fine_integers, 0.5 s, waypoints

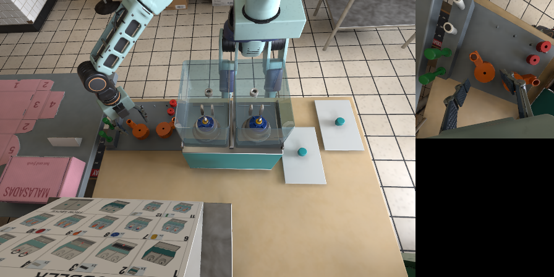R 453 -509 89, 0 1 -100, -64 76 0, 84. Base. Camera 827 -144 780, -41 -8 -91, -4 100 -7
45310,-50922,8902,-10761,29461,107,8425,0,0,0

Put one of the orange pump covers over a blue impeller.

45151,-51021,3698,-10759,29463,84,8839,1,-26,0
